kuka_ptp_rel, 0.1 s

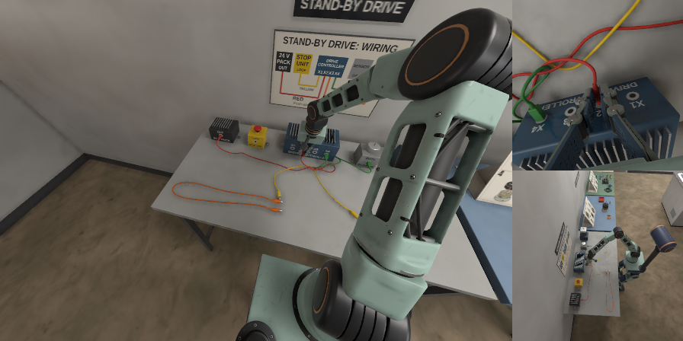R joints 10 37 25 102 -33 31 35, 596 79 62, 27 1 -96, 0 100 1, 10. Torso joints 393. Base. Camera -10 154 642, 60 16 -79, 25 -97 0

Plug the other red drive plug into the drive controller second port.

PTP_REL {A1 0.07, A2 0.35, A3 0.04, A4 -0.41, A5 0.05, A6 -0.32, A7 -0.10}
GRIP(0.0)
